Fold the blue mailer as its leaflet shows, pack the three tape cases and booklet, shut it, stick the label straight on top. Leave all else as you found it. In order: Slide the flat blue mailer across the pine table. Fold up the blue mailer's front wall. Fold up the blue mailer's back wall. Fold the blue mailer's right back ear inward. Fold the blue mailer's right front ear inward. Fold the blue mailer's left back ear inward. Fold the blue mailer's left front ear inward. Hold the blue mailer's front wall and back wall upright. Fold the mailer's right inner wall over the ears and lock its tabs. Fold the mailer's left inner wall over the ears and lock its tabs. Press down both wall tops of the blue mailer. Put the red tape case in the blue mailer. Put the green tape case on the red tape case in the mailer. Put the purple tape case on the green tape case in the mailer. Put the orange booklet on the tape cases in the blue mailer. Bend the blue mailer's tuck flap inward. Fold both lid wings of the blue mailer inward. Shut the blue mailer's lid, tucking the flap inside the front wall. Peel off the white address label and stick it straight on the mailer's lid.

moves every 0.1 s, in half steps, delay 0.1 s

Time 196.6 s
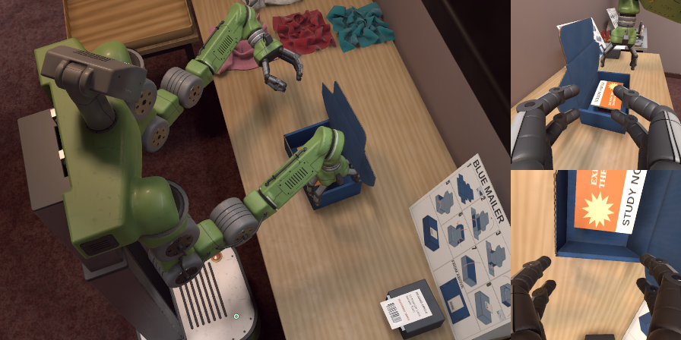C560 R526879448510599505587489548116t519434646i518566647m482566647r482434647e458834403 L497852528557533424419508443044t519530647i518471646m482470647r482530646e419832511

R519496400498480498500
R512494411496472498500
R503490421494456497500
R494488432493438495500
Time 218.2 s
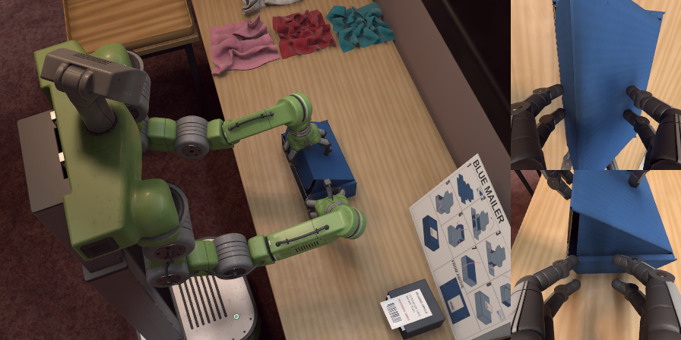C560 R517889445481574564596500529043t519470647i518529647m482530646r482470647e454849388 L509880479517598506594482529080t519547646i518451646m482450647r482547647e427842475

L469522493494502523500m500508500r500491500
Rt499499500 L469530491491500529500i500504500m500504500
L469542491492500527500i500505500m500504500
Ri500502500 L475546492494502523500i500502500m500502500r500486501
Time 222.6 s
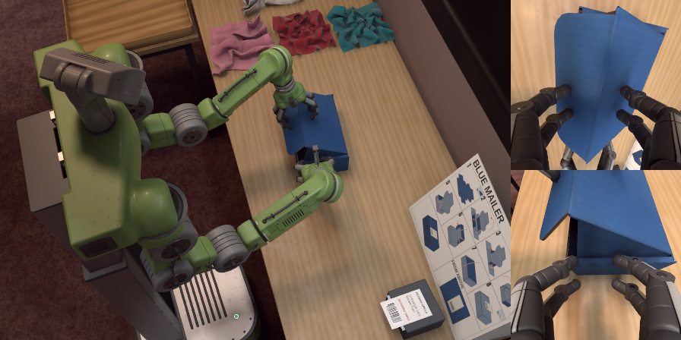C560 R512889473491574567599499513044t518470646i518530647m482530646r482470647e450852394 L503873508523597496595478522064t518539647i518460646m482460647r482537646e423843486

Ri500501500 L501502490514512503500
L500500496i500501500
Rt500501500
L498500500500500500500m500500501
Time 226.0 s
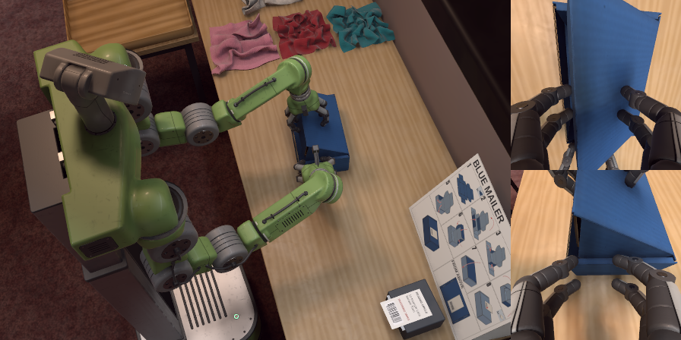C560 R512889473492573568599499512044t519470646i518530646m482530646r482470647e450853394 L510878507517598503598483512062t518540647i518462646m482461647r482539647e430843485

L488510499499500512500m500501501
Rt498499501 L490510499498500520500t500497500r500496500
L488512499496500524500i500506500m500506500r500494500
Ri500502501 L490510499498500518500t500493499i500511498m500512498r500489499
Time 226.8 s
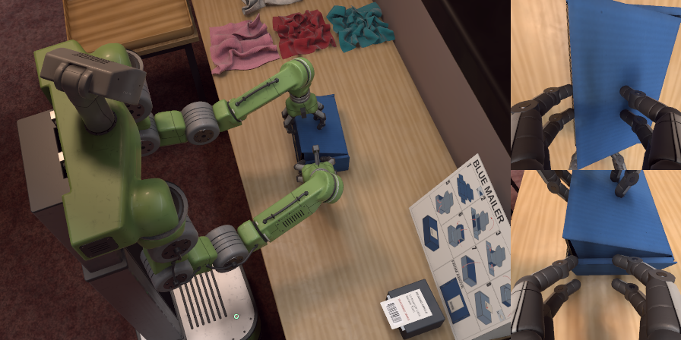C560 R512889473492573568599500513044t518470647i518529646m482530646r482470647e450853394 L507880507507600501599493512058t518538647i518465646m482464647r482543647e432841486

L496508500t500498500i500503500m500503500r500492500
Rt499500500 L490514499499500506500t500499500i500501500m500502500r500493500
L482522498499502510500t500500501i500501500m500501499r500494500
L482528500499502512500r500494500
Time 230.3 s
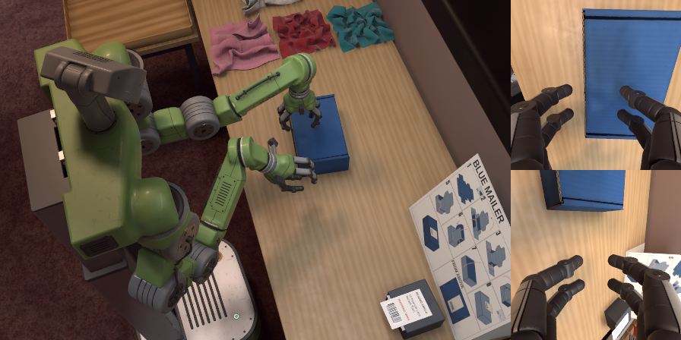C560 R505872454564577508576436509032t519476647i518524646m482524646r482476646e430854387 L503876507499600500599501512062t518539647i518461646m482461646r482539647e433835486

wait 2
B499500499
B493504489
B483512472
B473520456
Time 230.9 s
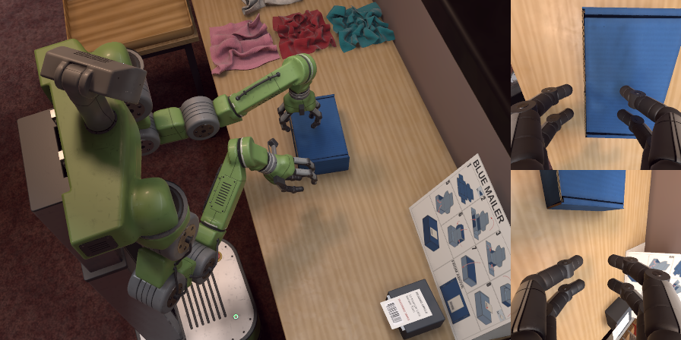C560 R504873451564577506576436507032t519476647i518524646m482524646r482476646e425854387 L503876504498600501600502509062t518539647i518461646m482461646r482539647e431835485

B466525446
L488496503 B464526444
B468523450
B477516464
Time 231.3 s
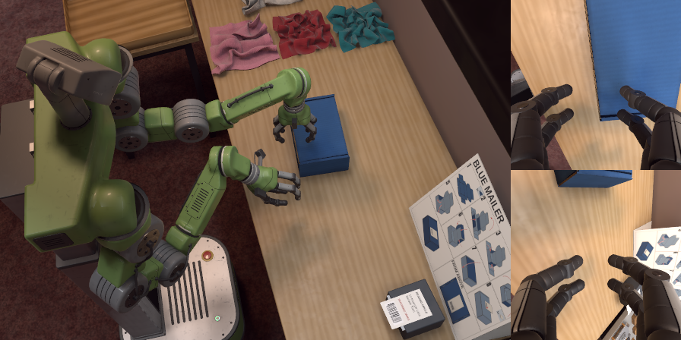C560 R491872441565576497576435497032t519476647i518524646m482524646r482476646e407854387 L498875493499600501600501495062t518539647i518461646m482461646r482539647e425835484

B490507482
hold
hold
hold
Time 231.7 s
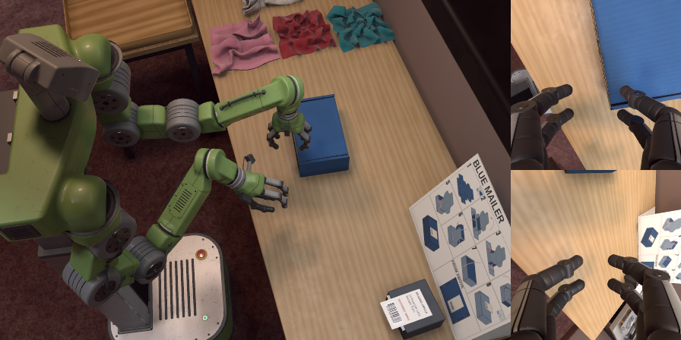C560 R485872436564576493576435491032t519476647i518524646m482524646r482476646e397854388 L495875488499600501599501489062t518539647i518461646m482461646r482539647e423835484

R494496501
hold
hold
hold
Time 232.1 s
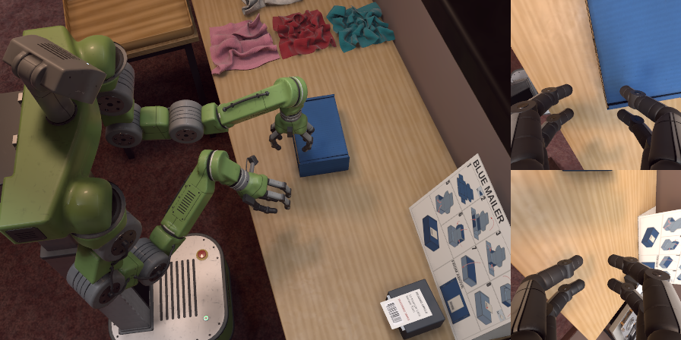C560 R485872436564576493576435491032t519476647i518524646m482524646r482476646e398854388 L496875488499600501599501489062t518539647i518461646m482461646r482539647e423835483

hold
hold
R522502458501494494500 Lt500498500i500502500m500502500r500498500
R543506418503488488500 Lt500493500i500507500m500507500r500493500
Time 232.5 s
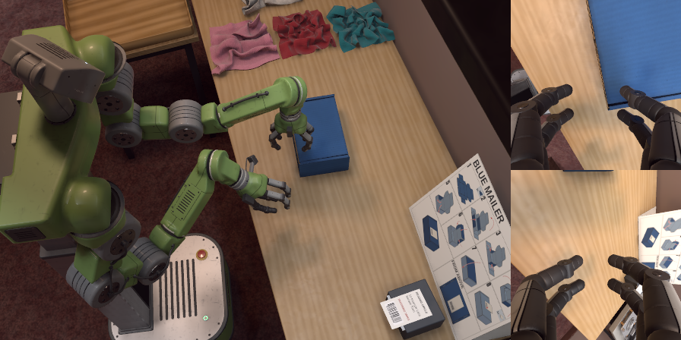C560 R486872436564577493576436491032t519476647i518524646m482524646r482476646e398854388 L496876488499600501599501489062t518539647i518461646m482461646r482539647e423835484

R551508399503486484500 Lt500488500i500512500m500512500r500488500
R553508399503484484500 Lt500488500i500512500m500512500r500488500
R555508401503484484500 Lt500487500i500512500m500512500r500488500
R555508403502486482500 Lt500487500i500512500m500512500r500487500
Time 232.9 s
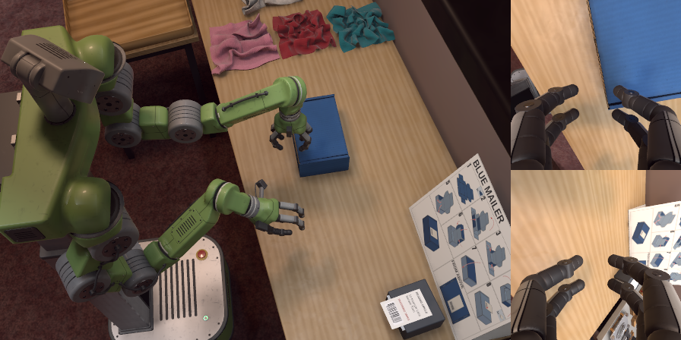C560 R497874417571570501570429497032t519476647i518524646m482524646r482476646e390857381 L496876488499600501599501489041t518528647i518471647m482471646r482529647e423835484

R555508403500486482500 Lt500494500i500511500m500511500r500489500
R555508401500486482500 Lt500495499i500505500m500505500r500494499
R553508401500488482500 Lr500498499
R553508399502488482500 Lt500494498i500504498m500504498r500494498
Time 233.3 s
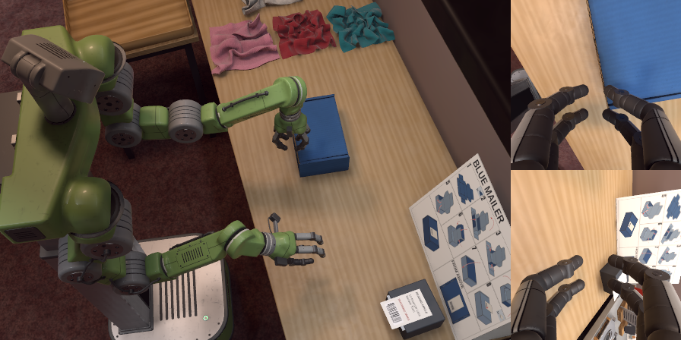C560 R511876394579560512560420504032t519476647i518524646m482524646r482476646e388860383 L496876488499600501599501489018t518517647i518483647m482483646r482516647e423835484

R555508399502488480500 Lt500499500i500502500m500502500r500499500
R555508401500488480500 Lt500498500i500505499m500504499r500496499
R555508401500488482500 Lt500495498i500509497m500509497r500492497
R553508403500490482500 Lt500501501i500499501m500500501r500501501
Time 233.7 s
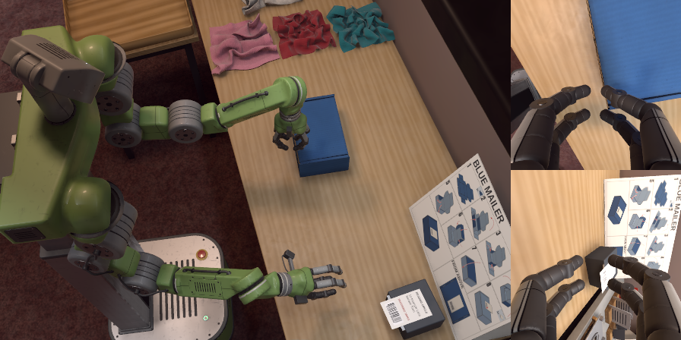C560 R524878373585549521548413508032t519476647i518524646m482524646r482476646e400863381 L496876488499600501599501489011t518513646i518487646m482486646r482513646e423835484

R552514413500490482500
R552526429502490480500 Li500495502
R552548457507492467500
R549562482510498459500
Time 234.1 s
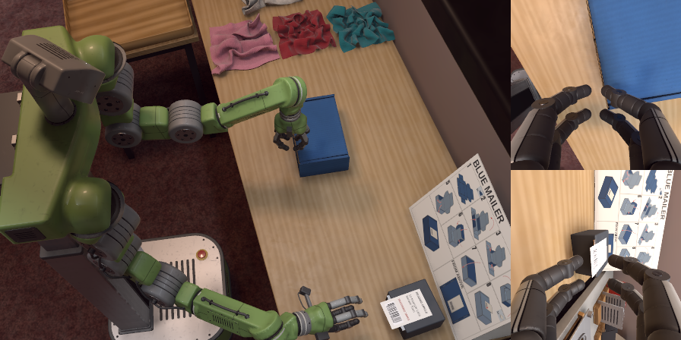C560 R534881357588538528536407510032t519476647i518524646m482524646r482476646e410863374 L496876488499600501599501489013t518514647i518486647m482486647r482514646e423835484

R527544492507504471500
hold
R496500504
R496498504500500500500
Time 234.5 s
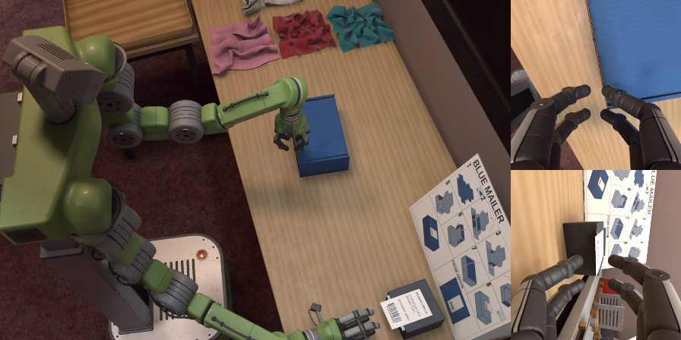C560 R541890353594518530517402505032t519476647i518524646m482524647r482476646e415866371 L496876488499600501599501489014t518515647i518485647m482485647r482514647e423835483

hold
hold
hold
hold
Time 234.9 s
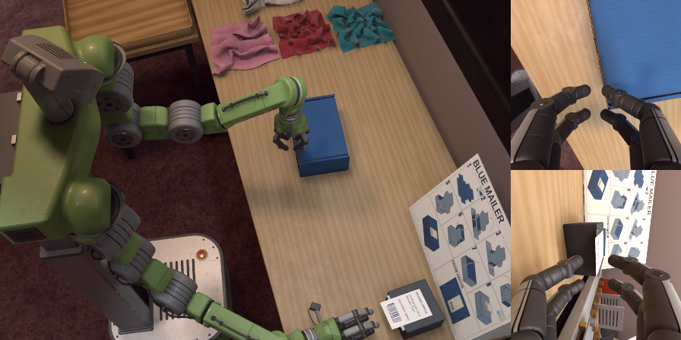C560 R541890354594518530517402505032t519476647i518524646m482524647r482476646e415866371 L496876488499600501599501489014t518515647i518485647m482485647r482514647e423835483

R498496502
R496496504 L496498502
hold
L498500502
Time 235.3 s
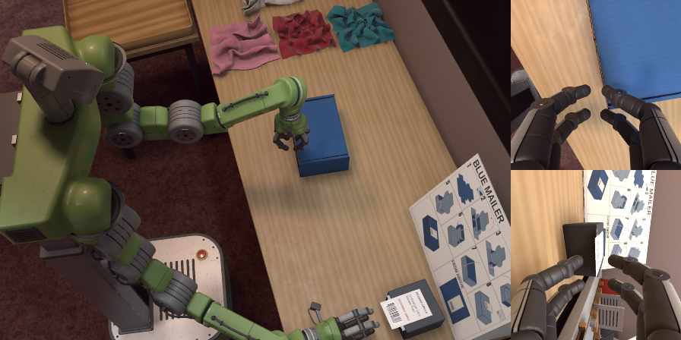C560 R541889354594518530517402505032t519476647i518524646m482524647r482476646e415866371 L496876488499600501599501489014t518515647i518485647m482485647r482514647e423835484

hold
hold
R519502508502500496500t500505500i500495500m500495500r500504500e522480494
R540506517e539476490
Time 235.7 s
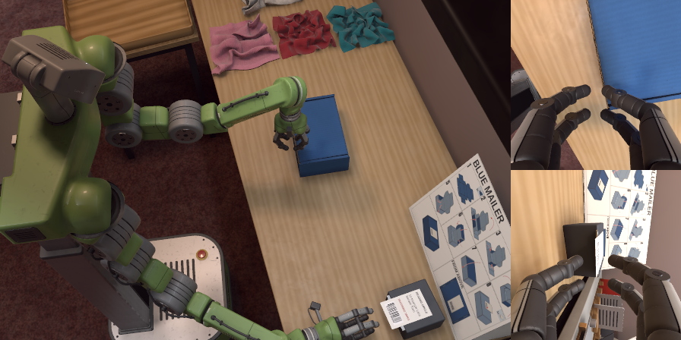C560 R542890354594517530516402505031t519476647i518524646m482524647r482476646e417864371 L496876488499600501599501489014t518515647i518485647m482485647r482514647e423834484

R544506518502500496500t500505500m500495500r500504500
R538508517t500505500i500495500m500495500r500504500
R531502513500500498500t500505500i500496500m500495500r500504500
R523500510t500505500i500495500m500495500r500504500
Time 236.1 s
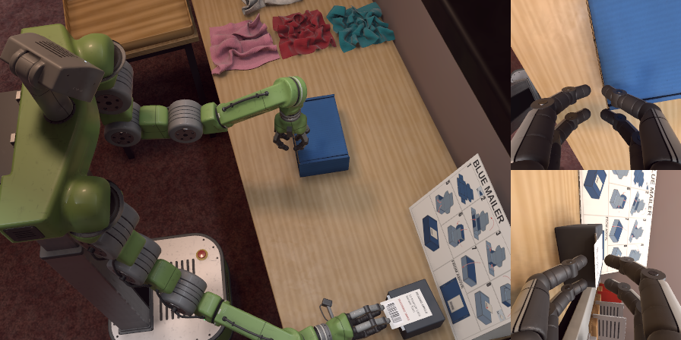C560 R550891358594514530514401504020t519482647i518519646m482519647r482480646e423862369 L496876488499600501599501489014t518515647i518485647m482485647r482514647e423834484

R510498505t500505500i500495500m500495500r500504500
Rt500505500i500495500m500495500r500504500
Rt500505500i500495500m500495500r500504500
Rt500505500i500495500m500495500r500504500
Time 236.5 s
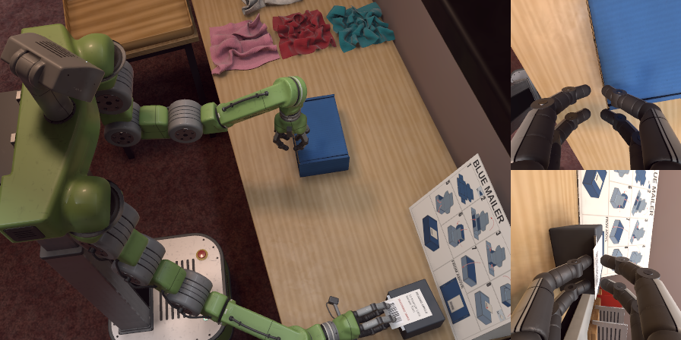C560 R554891359594514530513401504008t519489647i518513646m482513647r482485646e426861369 L496876488499600501599501489014t518515647i518485647m482485647r482514647e422834484

Rt500505500i500495500m500495500r500504500
Rt500504500i500495500m500495500r500504500
Ri500495500m500495500r500504500
Rt500501500i500500499m500499500r500504501
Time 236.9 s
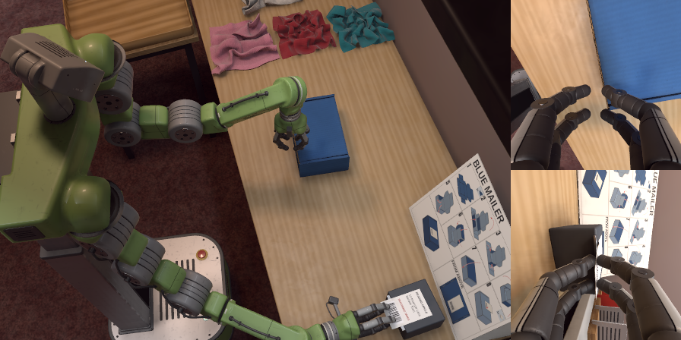C560 R554891359594514530513401504000t519494647i518508647m482508647r482490646e426861369 L496876488499600501599501489014t518515647i518485647m482485647r482514647e422834484

R496492500t500501499i500501499r500504500
R494486499t500503499i500497499m500497499r500501500
R490482497t500507497i500490497m500490496r500505497
R486478497500500502500t500510495i500486494m500485493r500510494
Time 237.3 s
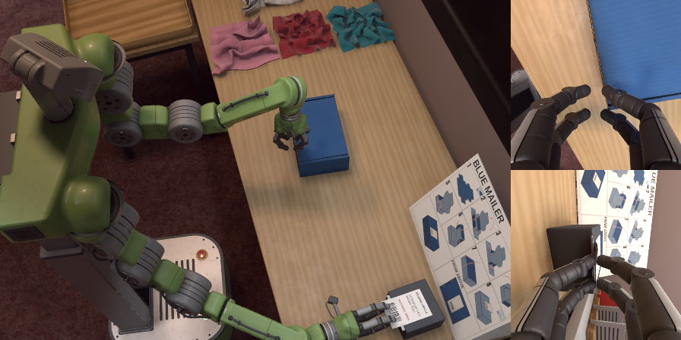C560 R553889359594514530513401504000t519494647i518508647m482507647r482492647e425861369 L496876488499600501599501489014t518515647i518485647m482485647r482514647e422834484

R480460496499500506500t500511495i500484493m500485493r500514493
R477446494497500510500i500485493
R477438492495500510500m500487494
R477442494495500510500
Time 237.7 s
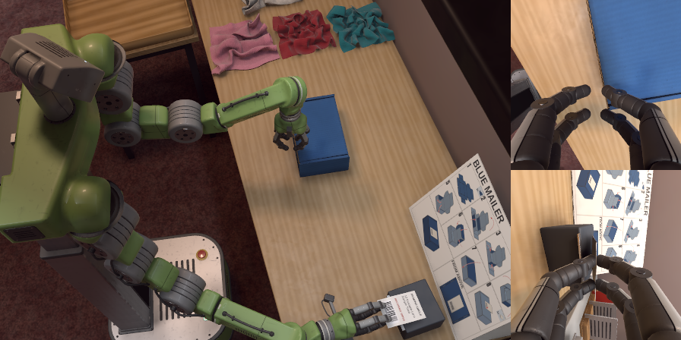C560 R550882357594519530518402505000t519495647i518507647m482504646r482492646e421861370 L496876488499600501599501489014t518515647i518485647m482485647r482514647e422834484

R486462497
hold
hold
B500501500
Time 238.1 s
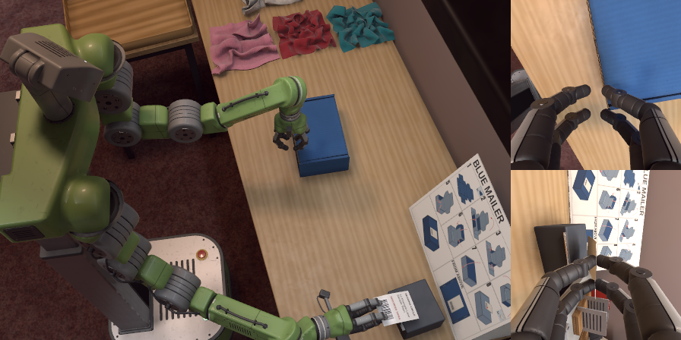C560 R547874356593524529523403507000t519495647i518507647m482504646r482492646e419860371 L496876488499600501599501489014t518515647i518485647m482485647r482514647e423834484

B500507500
B500520500
B500534501
B499546501
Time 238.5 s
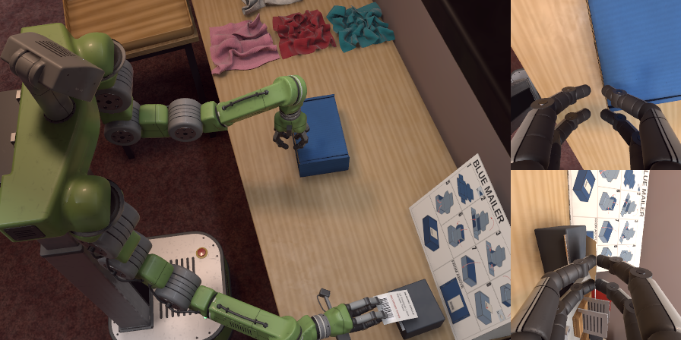C560 R547875359593524530523403507000t519495647i518507647m482504646r482492646e418860375 L496875490499600502599501489014t518515647i518485647m482485647r482514647e422834487

R497492512498500500500 B499554501
B500558501
B500558501
B499554501
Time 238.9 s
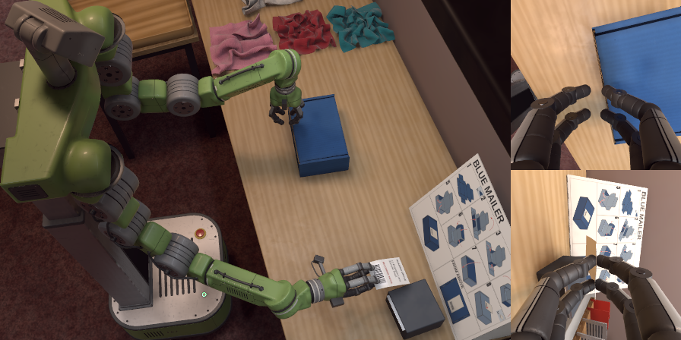C560 R544874387592524530523403508000t519495647i518507647m482504646r482492646e416860403 L492876519499600501599501489014t518515647i518485647m482485647r482514647e419834516

B499547501
B500537501
B500525500
B500511500
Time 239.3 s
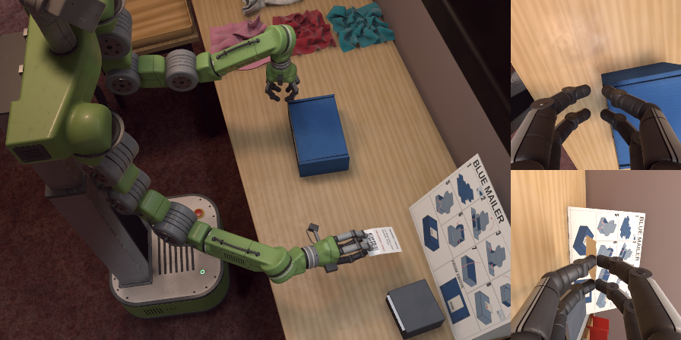C560 R542874406592524530523403508000t519495647i518507647m482504646r482492646e414860420 L490876538499600500599501489014t518515647i518485647m482485647r482514647e417834533

Ri500484493m500488495
hold
hold
hold
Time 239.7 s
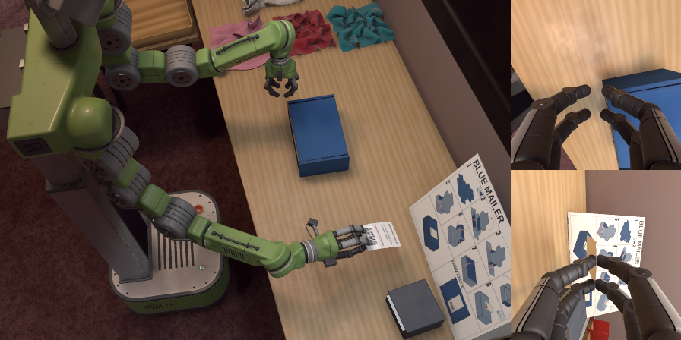C560 R542875406592524530523403507000t519495647i518506647m482504647r482492646e414860420 L490876538499600501599501489014t518515647i518485647m482485647r482514647e417834533

hold
R497496506
hold
hold
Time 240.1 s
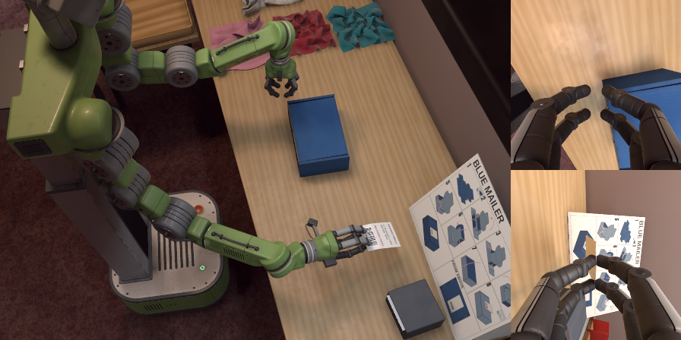C560 R542874407592524530523403508000t519495647i518506647m482504647r482492646e414860421 L490876539499600501599501489014t518515647i518485647m482485647r482514647e417834533

hold
R482496544500502500500 L551496505489488489500
R466494589500506500500 L603496511478474478500
R460494608500506500500 L624494515472470474500
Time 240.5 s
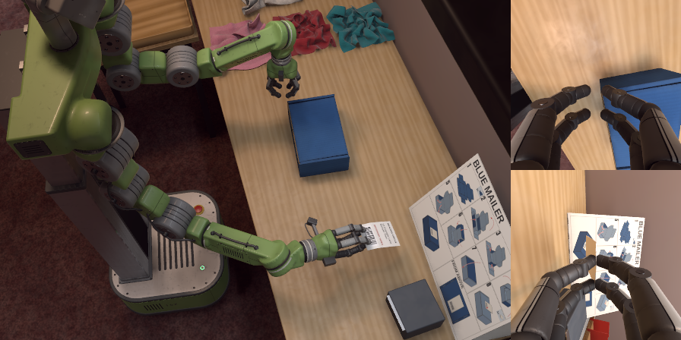C560 R539874413593524529523403507000t519495647i518506647m482504647r482492646e408861425 L498875538504600495600496496014t518515647i518485647m482485647r482515647e424834536

R462494608500506500500 L614494516472472474500
R461494604500506498500 L571492510482482482500
R459494602500506498500 L522494502
R457494600500506500500
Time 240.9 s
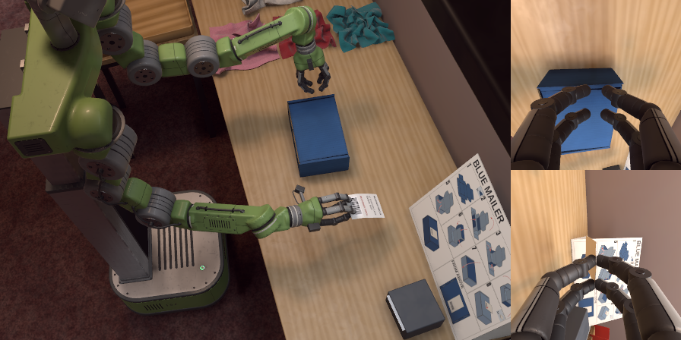C560 R533874433594525524524403507000t519495647i518506647m482504647r482492646e397862431 L518875540517597482598485513014t518515647i518485647m482485647r482515647e432832540

R459494602502506500500
R461496604500504498500
R463496606500504498500
R463496604500504500500
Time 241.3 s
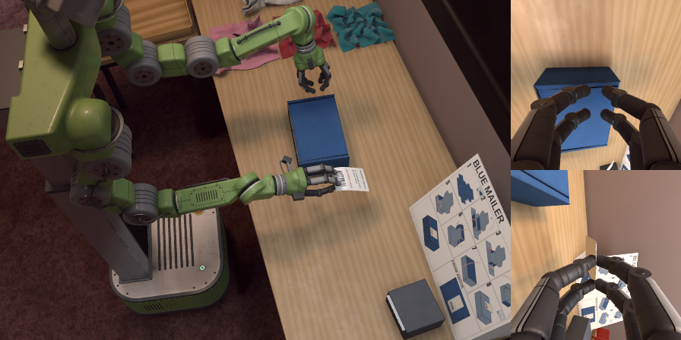C560 R524873456595525520524403505000t519495647i518506647m482504647r482492646e388859433 L518875540519596482598483513014t518515647i518485647m482485647r482515647e432832540

R461494602500506500500
R459496602500506500500i500484492m500489495 L498498498
R461494602502506498500
R463494600502506500500
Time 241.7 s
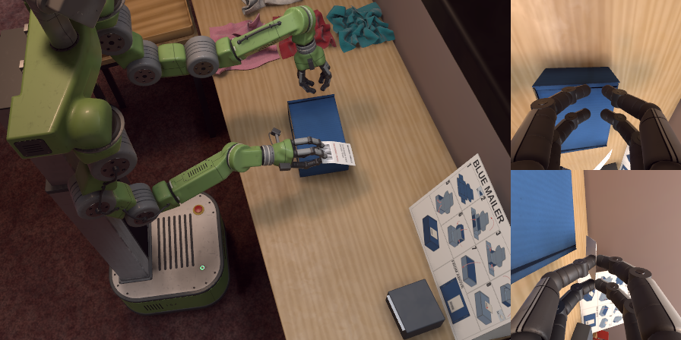C560 R516872479596525516524403505000t519495647i518506647m482504647r482492646e388860433 L518875540519596482598483513014t518515647i518485647m482485647r482515647e432833540

R463494600502506500500
R466498589500506500500
R472504573500506500500
R482512550
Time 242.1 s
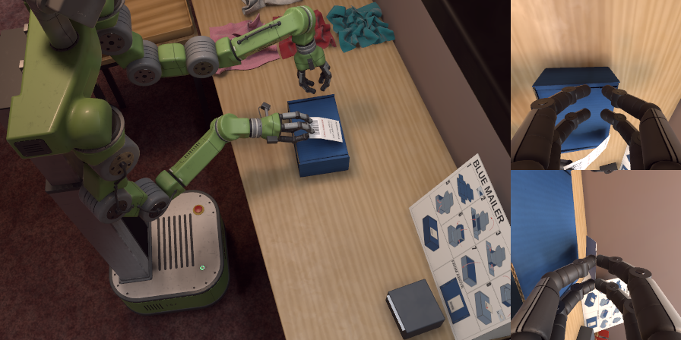C560 R508871500596524511524403503000t519495647i518506647m482504647r482492646e393862438 L518875540519596482598483513014t518515647i518485647m482485647r482515647e432833540

R489516529
R493510513
R498504502
hold
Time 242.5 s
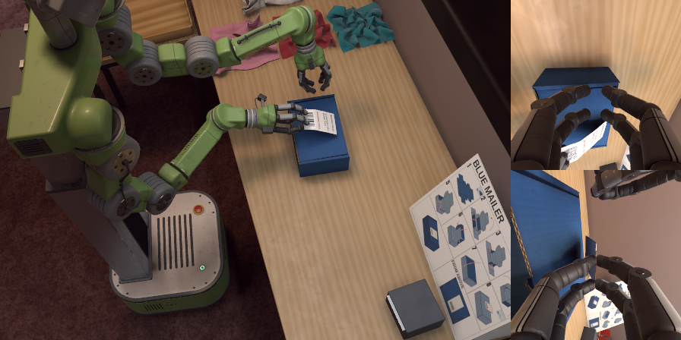C560 R506874508597524509524403503000t519495647i518506647m482504647r482492646e396862442 L518875540519596481598483513014t518515647i518485647m482485647r482515647e432833540

hold
R498498498
hold
R498498496
L498498496
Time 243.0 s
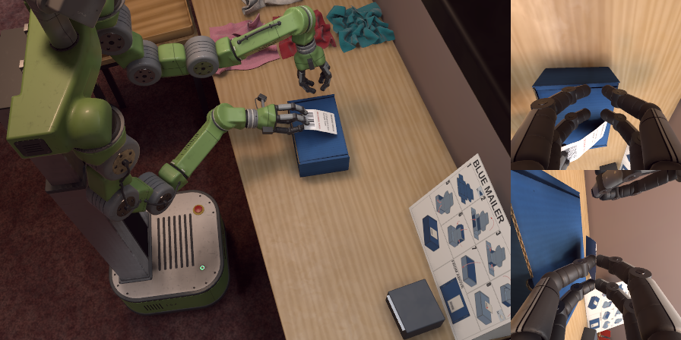C560 R506874508597524510524403503000t519495647i518506647m482504647r482492646e396862442 L518875540519596481598483513014t518515647i518485647m482485647r482515647e432833540

Rt500509496i500483491r500513494
hold
hold
R500510496500494500500
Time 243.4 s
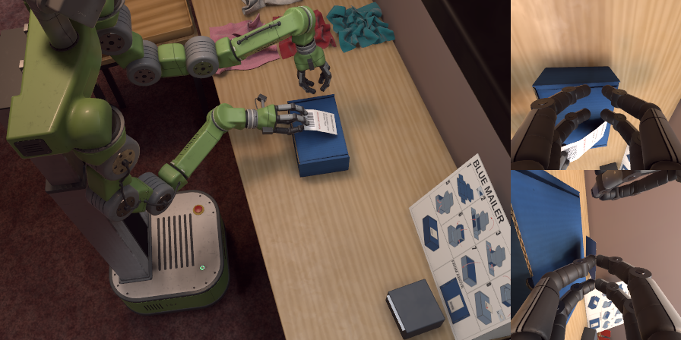C560 R506874507597524510524403503000t519495647i518506647m482504647r482492646e396862442 L518875540519596481598483513014t518515647i518485647m482485647r482515647e432833540

R501520494500490500500
R501520494500492500500
R500514498 L501498492
R498512500500500504500 L510502459507500507500
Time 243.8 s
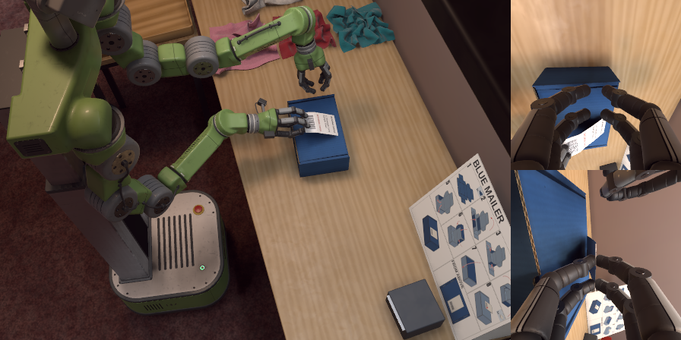C560 R506878507596524514524403504000t519495647i518506647m482504647r482492646e395863440 L518875540519596481598483513014t518515647i518485647m482485647r482515647e432833540

R498512500499500508500 L521504424513500513500
R500510496497500516500 L526504405517500515500
R500510496496500522500 L525504403517500515500
R498510498495500531500 L525502403517500515500
